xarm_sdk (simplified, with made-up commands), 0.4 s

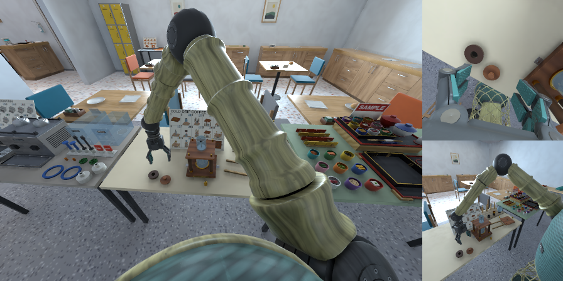R 754 -22 146, -19 5 -98, -25 -97 0, 90. Base. Head -27 41. Camera 126 -38 772, 67 -34 -66, -45 -89 0
arm.set_servo_cartesian([754.3, -21.8, 146.1, -179.8, 11.6, -14.2])
arm.set_gripper_position(680)
base.move(0.0, 0.0, 0.0)
head.move(-26.8, 40.9)

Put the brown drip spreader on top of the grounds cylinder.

arm.set_servo_cartesian([765.1, 31.1, 93.3, -179.9, 2.9, 16.3])
